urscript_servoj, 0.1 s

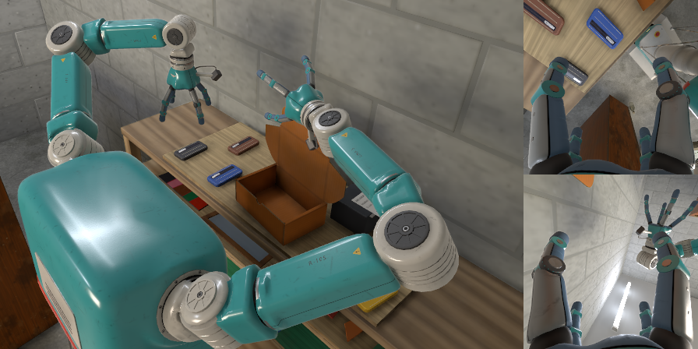R joints 121 69 -87 115 9 2 57, 448 7 406, 32 95 -5, -77 29 57, 126, tips 0 -73 123, 72 0 123, 0 72 123, -72 0 123. L joints 126 87 -92 113 -57 98 -39, 373 315 245, 0 0 -100, 0 -100 0, 126, tips 0 73 123, 73 0 123, 0 -73 123, -73 0 123. Torso joints 329. Base. Camera -191 -643 853, 53 60 -60, 76 -65 3
servoj([2.1162, 1.1986, -1.5222, 2.0137, 0.1641, 0.0336, 0.9985]) # right
rq_move(0) # right
set_thumb([0.000, -0.073, 0.123]) # right
set_index([0.072, 0.000, 0.123]) # right
set_middle([0.000, 0.072, 0.123]) # right
set_ring([-0.072, 0.000, 0.123]) # right
servoj([2.1991, 1.5201, -1.6037, 1.9746, -0.9890, 1.7065, -0.6755]) # left
rq_move(0) # left
set_thumb([0.000, 0.073, 0.123]) # left
set_index([0.073, 0.000, 0.123]) # left
set_middle([0.000, -0.073, 0.123]) # left
set_ring([-0.073, 0.000, 0.123]) # left
set_torso([0.329])
set_base([0.000, 0.000, 0.0000])

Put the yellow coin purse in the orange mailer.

servoj([2.0854, 1.2537, -1.5239, 2.0283, -0.0894, 0.3255, 1.1420]) # right
set_base([0.000, 0.000, 0.0002])
